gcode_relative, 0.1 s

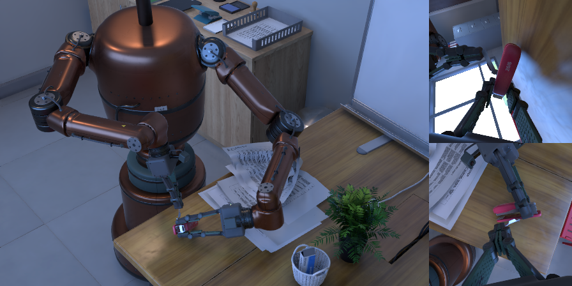R 605 159 87, 17 26 -95, 98 -13 14, 0. L 686 186 60, 8 -98 -17, 55 18 -81, 28. Camera 1918 378 1296, -80 -6 -59, -6 100 -2

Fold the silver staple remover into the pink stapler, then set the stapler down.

T1 G91 G1 X0.6 Y0.3 Z-5.2 A-0.4 B-3.5 C-1.0 S0.0
T2 G91 G1 X0.0 Y-0.1 Z0.0 A0.0 B0.0 C0.0 S0.4
